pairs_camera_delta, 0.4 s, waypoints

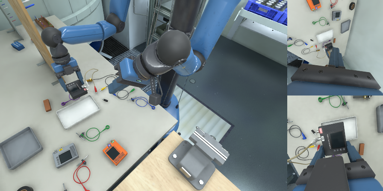R -335 -51 724, 7 77 63, -77 44 -46, 69. L -94 -22 466, -72 37 59, -66 -11 -74, 0. Base. Camera 715, 5 -60 -80

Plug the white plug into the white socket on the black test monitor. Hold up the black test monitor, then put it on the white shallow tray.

R: position x=-5 y=+36 z=+30 rotation rx=+1.9 ry=+2.2 rz=-1.7 grip=-10 | L: position x=+0 y=+0 z=+0 rotation rx=+0.0 ry=+0.0 rz=+0.1 | base forward=+0 left=+0 turn_left=+0.0
